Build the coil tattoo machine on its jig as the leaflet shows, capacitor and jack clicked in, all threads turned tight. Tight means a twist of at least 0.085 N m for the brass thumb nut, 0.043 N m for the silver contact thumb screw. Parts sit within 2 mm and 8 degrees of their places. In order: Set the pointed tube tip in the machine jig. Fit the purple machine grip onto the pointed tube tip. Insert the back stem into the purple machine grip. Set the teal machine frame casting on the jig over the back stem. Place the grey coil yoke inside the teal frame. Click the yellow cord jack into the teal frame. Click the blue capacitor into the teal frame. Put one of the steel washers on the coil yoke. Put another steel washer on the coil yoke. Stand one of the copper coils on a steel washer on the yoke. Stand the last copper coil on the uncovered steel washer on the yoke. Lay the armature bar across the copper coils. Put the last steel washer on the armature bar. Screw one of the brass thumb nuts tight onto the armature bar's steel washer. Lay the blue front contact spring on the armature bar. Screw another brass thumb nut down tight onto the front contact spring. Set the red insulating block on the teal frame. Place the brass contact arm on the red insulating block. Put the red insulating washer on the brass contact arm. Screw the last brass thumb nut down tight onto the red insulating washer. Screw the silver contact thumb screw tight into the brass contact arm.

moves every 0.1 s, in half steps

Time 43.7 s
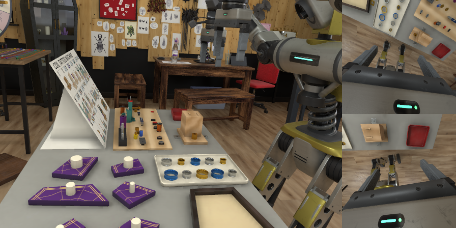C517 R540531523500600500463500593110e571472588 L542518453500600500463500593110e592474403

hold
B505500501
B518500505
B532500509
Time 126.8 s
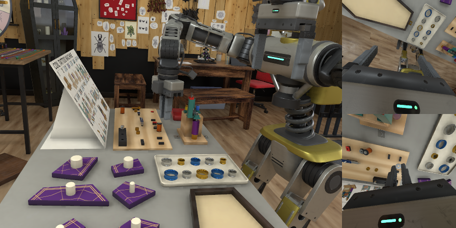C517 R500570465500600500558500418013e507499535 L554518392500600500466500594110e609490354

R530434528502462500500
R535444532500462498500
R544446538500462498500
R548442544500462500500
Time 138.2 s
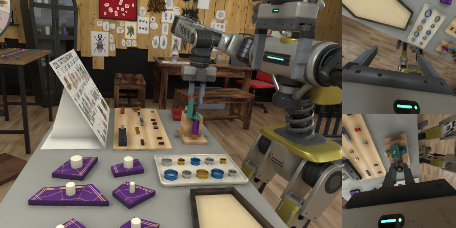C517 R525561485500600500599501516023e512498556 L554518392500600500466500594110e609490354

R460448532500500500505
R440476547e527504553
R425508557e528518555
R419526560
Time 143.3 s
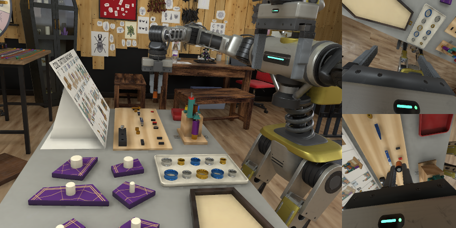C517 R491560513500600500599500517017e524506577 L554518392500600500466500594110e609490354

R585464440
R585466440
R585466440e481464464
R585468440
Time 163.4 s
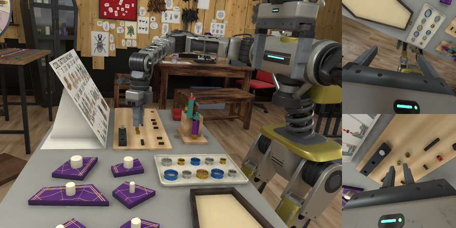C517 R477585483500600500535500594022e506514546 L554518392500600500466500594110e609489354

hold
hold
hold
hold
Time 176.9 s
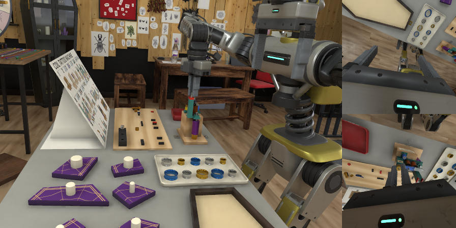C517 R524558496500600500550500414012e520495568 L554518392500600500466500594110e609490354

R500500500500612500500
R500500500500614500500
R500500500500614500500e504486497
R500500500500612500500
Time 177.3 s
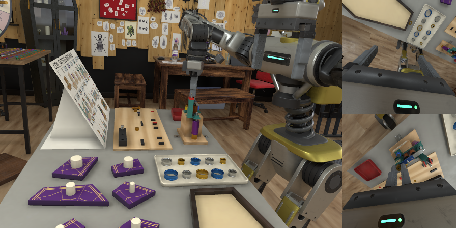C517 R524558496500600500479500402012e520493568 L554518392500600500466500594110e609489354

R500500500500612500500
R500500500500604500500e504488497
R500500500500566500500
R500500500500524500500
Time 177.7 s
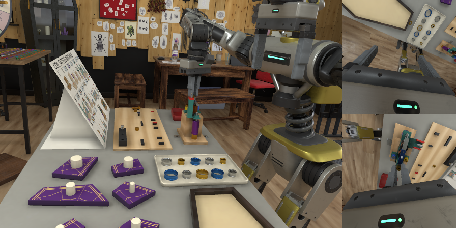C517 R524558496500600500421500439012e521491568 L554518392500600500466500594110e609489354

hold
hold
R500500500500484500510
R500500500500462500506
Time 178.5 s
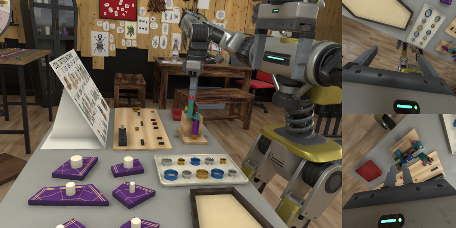C517 R524558496500600500486500401018e520493568 L554518392500600500466500594110e609490354

R500500500500390500500e496510503
R500500500500390500500
R500500500500390500500
R500500500500390500500e498506502
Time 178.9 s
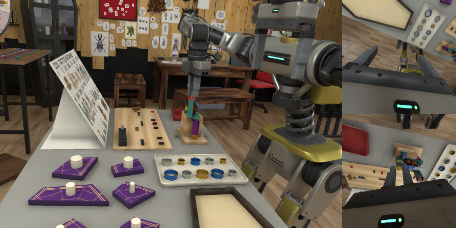C517 R524558496500600500562500422018e519496568 L554518392500600500466500594110e609489354

R500500500500390500500
R500500500500390500500
R500500500500392500500e498508502
R500500500500392500500
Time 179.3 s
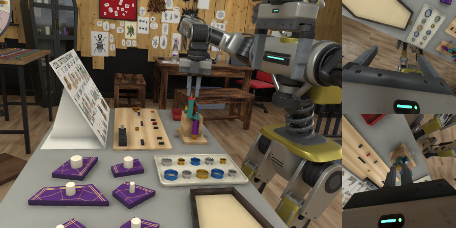C517 R524558496500600500600500491018e519497568 L554518392500600500466500594110e609490354

R500500500500390500500
R500500500500390498500e498508502
R500500500500390498500
R500500500500390500500
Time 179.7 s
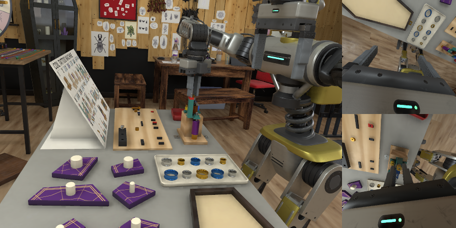C517 R524558496500600500574500567018e519499568 L554518392500600500466500594110e609490354

R500502500500390500500e498506500
R500500500500390500500
R500500500498390500500
R500500500500392500500
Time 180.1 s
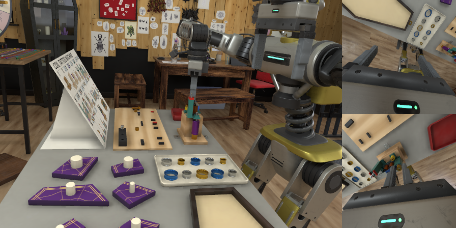C517 R524558496500600500502500600018e518501569 L554518392500600500466500594110e609490354

R500500500500392500500e498504498
R500500500500390500500
R500500500500390500500
R500500500500390500500e498508500
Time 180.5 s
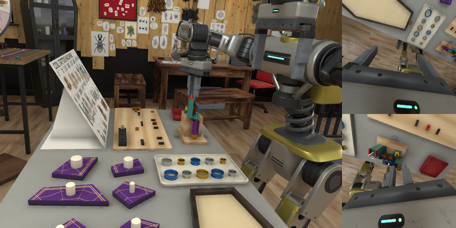C517 R524558496500600500429500570018e518503568 L554518392500600500466500594110e609489354

R500500500500390500500
R500500500500398500482
R500500500500438500500e500500500
R500500500500488500500
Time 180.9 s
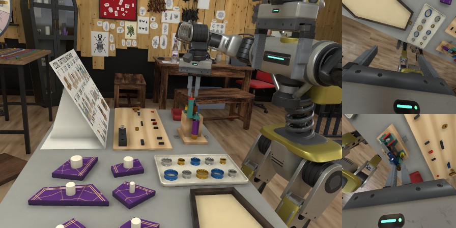C517 R524558496500600500402500520012e517504568 L554518392500600500466500594110e609489354

R500500500500546500500
R500500500500590500500
R500500500500608500500e502490500
R500500500500612500500
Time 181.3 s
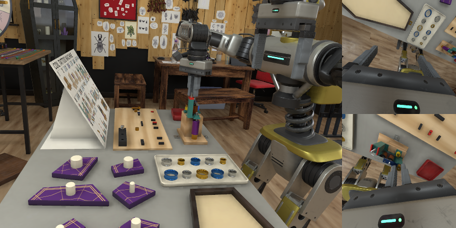C517 R524558496500600500434500575012e518503568 L554518392500600500466500594110e609489354

R500500500500612500500
R500500500500612500500e502492500
R500500500500612500500
R500500500500612500500
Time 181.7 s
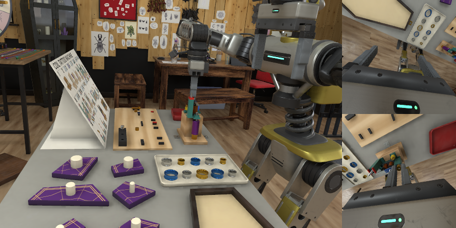C517 R524558496500600500511500599012e518501568 L554518392500600500466500594110e609489354

R500500500500612500500e504486499
R500500500500612500500
R500500500500612500500
R500500500500612500500
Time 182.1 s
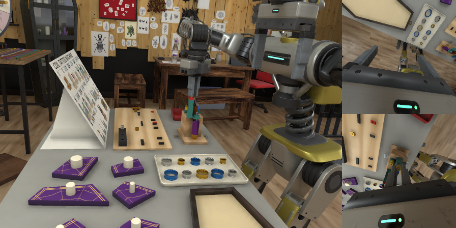C517 R524558496500600500581500559012e519499568 L554518392500600500466500594110e609489354

R500500500500614500500e502490498
R500500500500614500500
R500500500500612500500
R500500500500612498500e504490499
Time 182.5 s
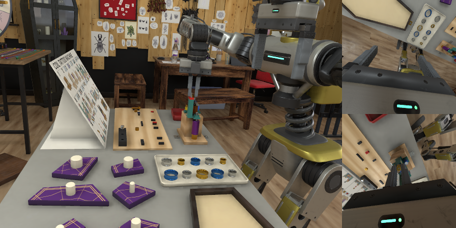C517 R524558496500600500598500479012e519498568 L554518392500600500466500594110e609489354

R500500500500612498500
R500500500500612500500
R500500500500612500500e504488497
R500500500500612500500
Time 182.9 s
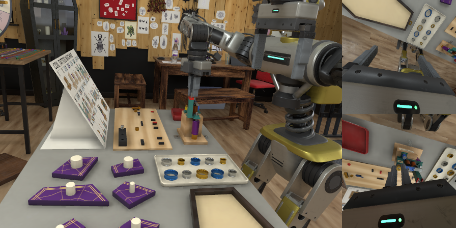C517 R524558496500600500550500414012e520496568 L554518392500600500466500594110e609489354

R500500500500612500500
R500500500500612500500e504488497
R500500500500612500500
R500500500500612500500
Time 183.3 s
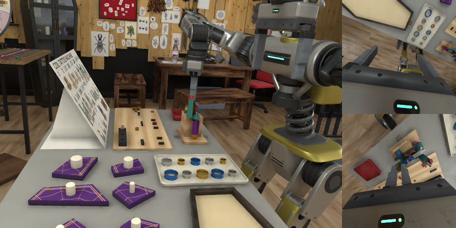C517 R524558496500600500480500402012e520493568 L554518392500600500466500594110e609489354

R500500500500612500500e504488497
R500500500500606500500
R500500500500566500500
R500500500500524500500
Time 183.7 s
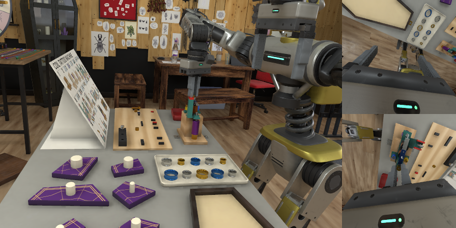C517 R524558496500600500421500439012e521491568 L554518392500600500466500594110e609489354

hold
hold
R500500500500484500510
R500500500500464500506
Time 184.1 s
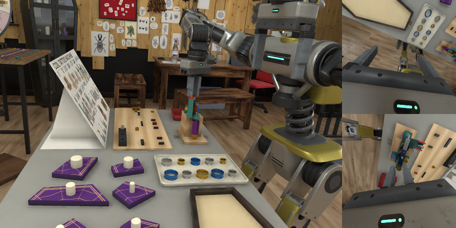C517 R524558496500600500423500436021e521492568 L554518392500600500466500594110e609489354

R500500500500432500500e498504500
R498500500500406500500
R500500500500394500500
R500500500500390500500e498510502
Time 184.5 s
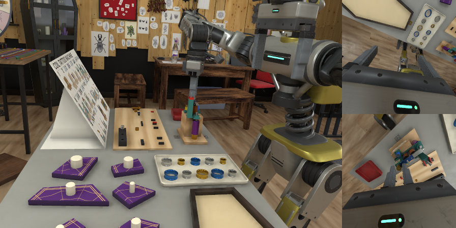C517 R524558496500600500475500403018e520493568 L554518392500600500466500594110e609489354

R500500500500390500500
R500500500500390500500
R500500500500390500500e498506500
R500500500500390500500
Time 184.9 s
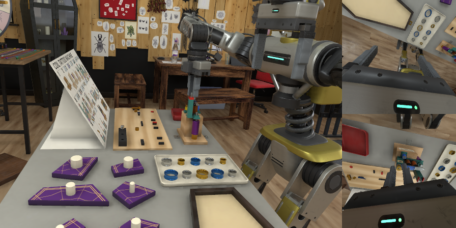C517 R524558496500600500554500416018e520495568 L554518392500600500466500594110e609490354

R500500500500390500500
R500500500500390500500
R500500500500392500500e498506500
R500500500500392500500
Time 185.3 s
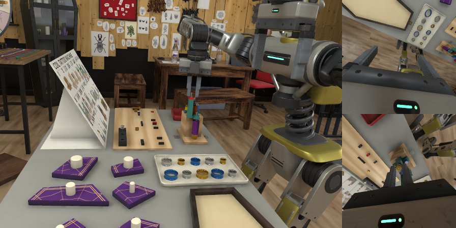C517 R524558496500600500600500491018e519498568 L554518392500600500466500594110e609490354

R500500500500390500500
R500500500500390500500e498508500
R500500500500390500500
R500500500500390500500
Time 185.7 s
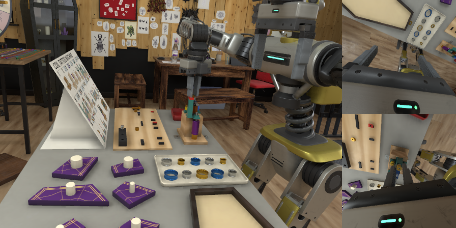C517 R524558496500600500574500567018e519499568 L554518392500600500466500594110e609490354

R500500500500390498500e498506500
R500500500500390500500
R500500500500392500500
R500502500500392500500e498508500
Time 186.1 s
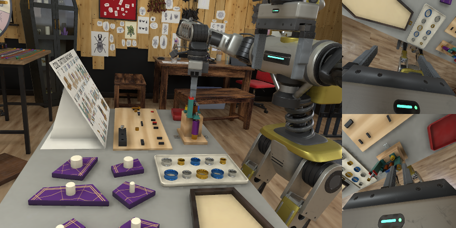C517 R524558496500600500513500599018e518501568 L554518392500600500466500594110e609489354

R498500500500390500500
R500500500500390500500
R500500500500390500500e500504500
R500500500500390500500
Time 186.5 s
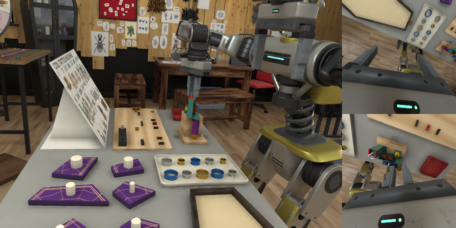C517 R524558496500600500436500577018e518503568 L554518392500600500466500594110e609490354

R500500500500390500500
R500500500500398500481
R500500500500438500500
R500500500500488500500e500496502
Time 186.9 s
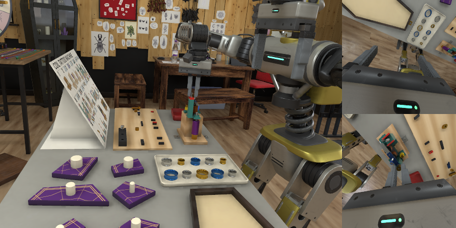C517 R524558496500600500402500520013e517505568 L554518392500600500466500594110e609490354

R500500500500546500500
R500500500500590500500
R500500500500608500500e502492500
R500500500500612500500
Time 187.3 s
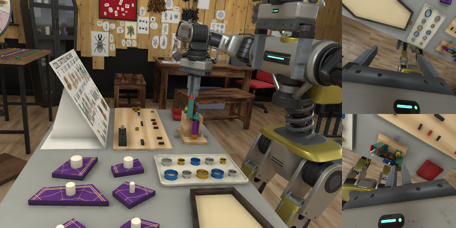C517 R524558496500600500434500575013e518503568 L554518392500600500466500594110e609489354

R500500500500612500500e504486499
R500500500500612500500
R500500500500612500500
R500500500500612500500
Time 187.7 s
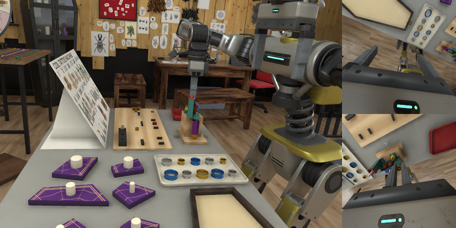C517 R524558496500600500511500599013e518501568 L554518392500600500466500594110e609490354

R500500500500612500500e502490500
R500500500500612500500
R500500500500612500500
R500500500500612500500e502492500
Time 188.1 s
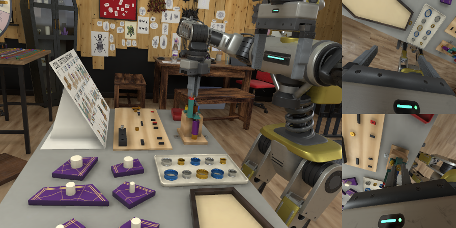C517 R524558497500600500581500559013e518500568 L554518392500600500466500594110e609489354

R500500498500614500500
R500500498500612500500e502490500
R500500500500612500500
R500500500500612500500e504488499
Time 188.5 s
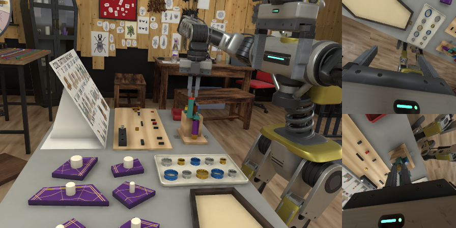C517 R524558496500600500598500479013e519498568 L554518392500600500466500594110e609490354

R500500500500612500500
R500500500500612500500
R500500500500612500500e504486499
R500500500500612500500
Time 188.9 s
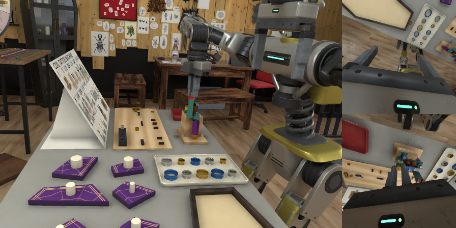C517 R524558496500600500559500419013e520496568 L554518392500600500466500594110e609489354

R500500500500612500500
R500500500500614500500
R500500500500614500500e504488499
R500500500500612500500
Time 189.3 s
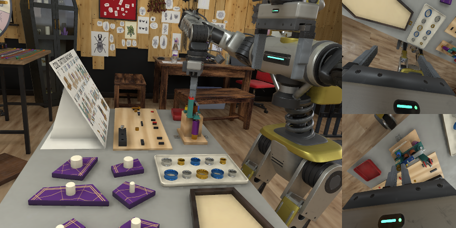C517 R524558496500600500470500405013e520494568 L554518392500600500466500594110e609490354

R500500500500612500500
R500500500500604500500e504486499
R500500500500566500500
R500500500500524500500
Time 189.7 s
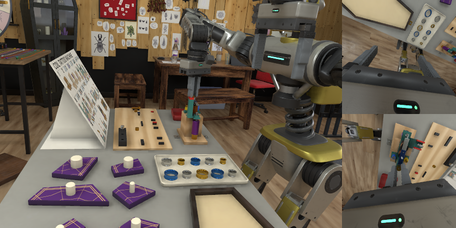C517 R524558496500600500422500438013e521491567 L554518392500600500466500594110e609489354

hold
hold
R500500500500484500510
R500500500500464500506
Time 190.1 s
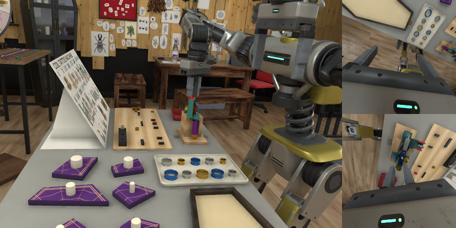C517 R524558496500600500424500436023e521491567 L554518392500600500466500594110e609489354

R500500500500432500500
R500500500500406500500
R500500500500394500500e498506502
R500500502500390500500
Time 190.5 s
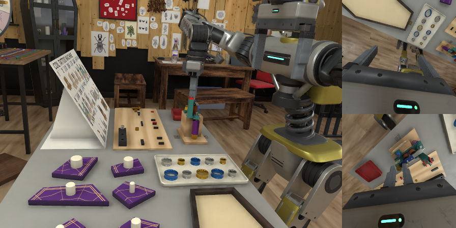C517 R524558496500600500486500401019e520493568 L554518392500600500466500594110e609490354

R500500500500390500500
R500500500500390500500
R498500500500390500500e498508502
R500500500500390500500
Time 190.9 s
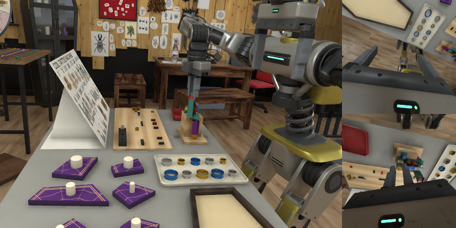C517 R524558496500600500563500422019e520496568 L554518392500600500466500594110e609490354

R500500500500392500500
R500500500500392500500e498506500
R500500500500390500500
R500500500500390500500
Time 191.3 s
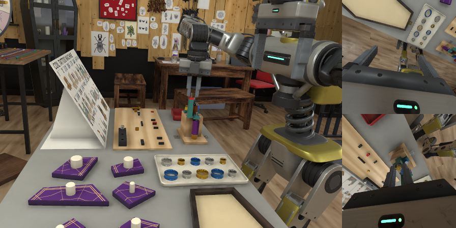C517 R524558496499600500600501492019e519497568 L554518392500600500466500594110e609489354

R500500500500390498500e498508502
R500500500500390498500
R500500500500390500500
R500500500500390500500e498506500
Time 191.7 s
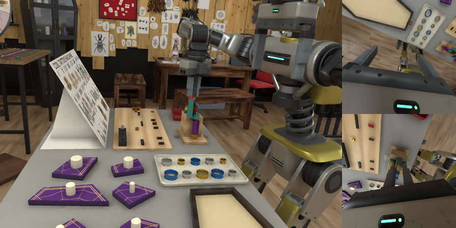C517 R524558496500600500574500567019e518500568 L554518392500600500466500594110e609489354

R500500500498390500500
R500500500498392500500
R500500500500392500500
R500500500500390500500e498504498
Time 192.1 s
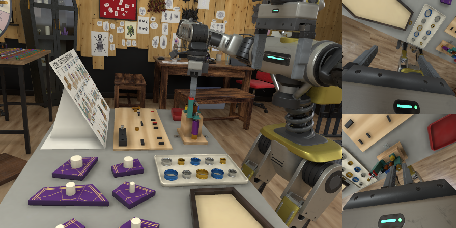C517 R524558496500600500513500599019e518502569 L554518392500600500466500594110e609490354

R500500500500390500500
R500500500500390500500
R500500500500390500500e498508498
R500500500500390500500
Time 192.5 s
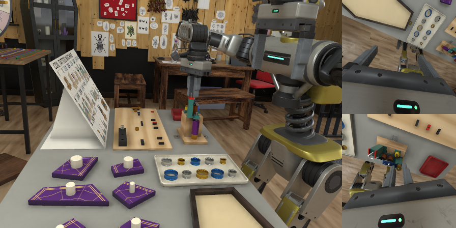C517 R524558496500600500429500570019e518503568 L554518392500600500466500594110e609489354

R500500500500390500500e500500500
R500500500500398500500
R500500500500436500500
hold
